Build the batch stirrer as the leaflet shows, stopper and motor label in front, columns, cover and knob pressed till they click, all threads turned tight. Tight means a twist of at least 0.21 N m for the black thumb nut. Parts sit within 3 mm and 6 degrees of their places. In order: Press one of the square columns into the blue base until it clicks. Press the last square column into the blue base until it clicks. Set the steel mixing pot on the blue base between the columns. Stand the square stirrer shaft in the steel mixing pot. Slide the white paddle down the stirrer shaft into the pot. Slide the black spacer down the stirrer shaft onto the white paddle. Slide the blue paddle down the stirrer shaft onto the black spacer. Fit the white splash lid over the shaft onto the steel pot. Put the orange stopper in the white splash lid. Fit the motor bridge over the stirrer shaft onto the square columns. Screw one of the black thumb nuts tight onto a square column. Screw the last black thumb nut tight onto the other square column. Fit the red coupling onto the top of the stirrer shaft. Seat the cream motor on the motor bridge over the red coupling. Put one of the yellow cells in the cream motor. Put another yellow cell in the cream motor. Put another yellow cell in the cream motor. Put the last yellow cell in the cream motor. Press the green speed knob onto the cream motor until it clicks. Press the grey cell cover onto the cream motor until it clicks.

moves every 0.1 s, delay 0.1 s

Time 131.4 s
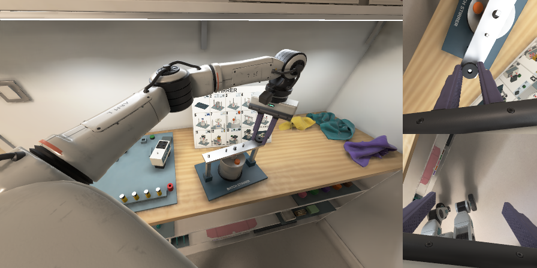C540 R597558250500600500553500415128e622517184 L553585343500600500427500568029e482527323 E533540

L501503501499559500500
L501503501500559500500
L501503501500559500500
L501503501500558500500
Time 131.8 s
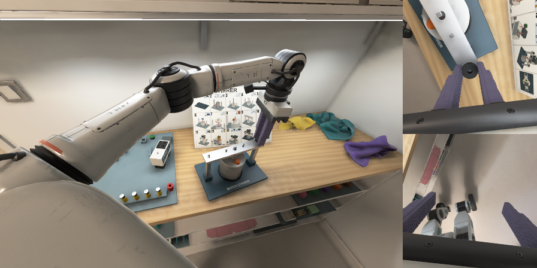C540 R597558250500600500553500415128e622517184 L553585344500600500507500600029e482527323 E533540

L501503500500558500500
L501503500500559500500
L501503500500559500500
L501503500500559500500
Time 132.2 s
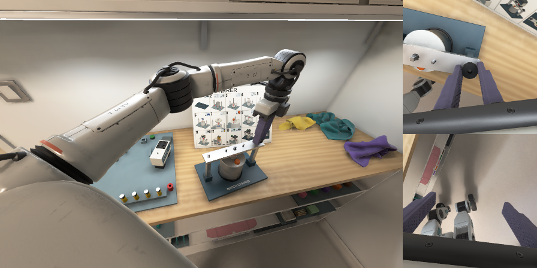C540 R597558250500600500553500415128e622517184 L553585344500600500582500557029e482527323 E533540

L501503500500559500500
L500503500500558500500
L500503500500558501500
L500503500500559501500
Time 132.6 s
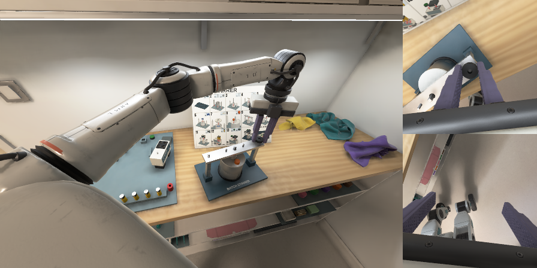C540 R597558250500600500553500415128e622517184 L554585344500600500596500473029e482527323 E533540

L500503500500559500500
L500503500500555500500
L500503500500534501500
L500503500500512501500
